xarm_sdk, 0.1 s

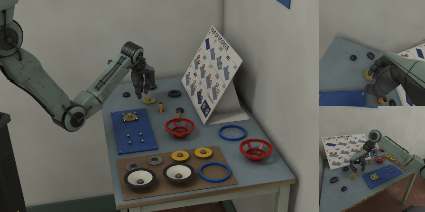R 675 -144 71, -1 1 -100, 99 12 -1, 29, tips 19 32 149, 31 80 150, 8 80 150, -13 49 80. Base. Camera -947 -1022 999, 79 39 -48, 42 -91 -5
arm.set_servo_cartesian([675.3, -143.6, 70.8, -179.4, -0.6, 96.7])
arm.set_gripper_position(215)
arm.move_thumb(19.1, 31.9, 148.8)
arm.move_index(31.0, 80.2, 149.9)
arm.move_middle(7.8, 80.0, 149.6)
arm.move_ring(-13.5, 48.6, 79.9)
base.move(0.0, 0.0, 0.0)

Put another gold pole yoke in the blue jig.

arm.set_servo_cartesian([709.3, -143.2, 70.7, -180.0, -0.2, 88.0])
arm.set_gripper_position(212)
arm.move_thumb(19.2, 31.8, 148.8)
arm.move_index(31.0, 80.3, 149.8)
arm.move_middle(7.8, 80.0, 149.5)
arm.move_ring(-13.4, 48.6, 80.0)
base.move(0.3, 0.0, 0.0)
